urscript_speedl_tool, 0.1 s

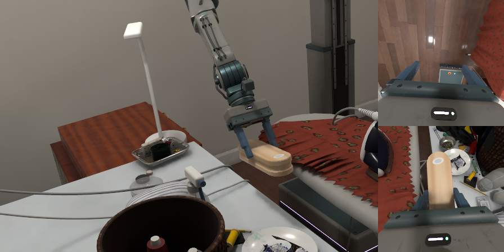R 106 535 1047, 22 77 -60, -93 -1 -36, 60. L 1084 393 1229, 0 100 0, -90 0 -43, 110. Camera 1435, -6 39 92, 99 14 0

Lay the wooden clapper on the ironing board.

speedl(in_tool([-0.067, -0.226, -0.047, -0.01, -0.25, 0.03]), a=5) # right
rq_move(138) # right
speedl(in_tool([0.000, 0.001, 0.000, 0.00, 0.00, 0.00]), a=5) # left
rq_move(0) # left
